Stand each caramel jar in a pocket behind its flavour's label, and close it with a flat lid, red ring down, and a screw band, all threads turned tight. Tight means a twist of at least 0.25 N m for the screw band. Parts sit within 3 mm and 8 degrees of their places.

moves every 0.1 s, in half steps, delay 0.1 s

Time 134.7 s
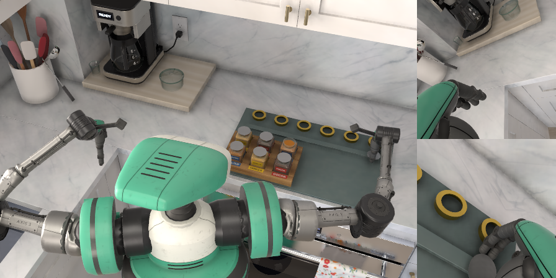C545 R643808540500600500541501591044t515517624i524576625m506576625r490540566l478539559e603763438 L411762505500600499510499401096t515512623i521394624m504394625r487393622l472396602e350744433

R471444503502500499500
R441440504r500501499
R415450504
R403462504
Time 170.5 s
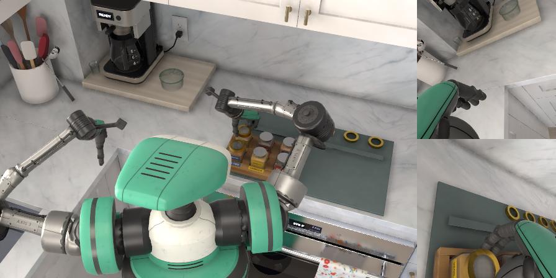C545 R525792557501600498578500563048t517516624i524578625m506579625r489543556l478542551e566720486 L411762505500600499510499401096t515512623i521394624m504394625r487393622l472396602e350744433

R499500498500496500500t500499500i499500500m499500500
Rt500499500i499501500m500501500
Rt500498500i500502500m500502500
R502500499501498502500t500498500i500502500m500502500
R504496500503496503500t500495500i500504500m500504500r500500501
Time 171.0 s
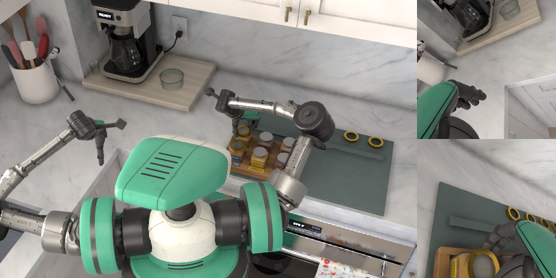C545 R526792557502600498577500564051t517514624i523581625m506581625r489543556l478542551e567720486 L411762505500600499510499401096t515512623i521394624m504394625r487393622l472396602e350744433

R504494500505482502500t499495500i500504500r500500503l500499501
R502496499503464501500r500500504l501497503
R500498500501438502500t499498500i500501500r501497506l501498506
R498498501501414502500r500498505
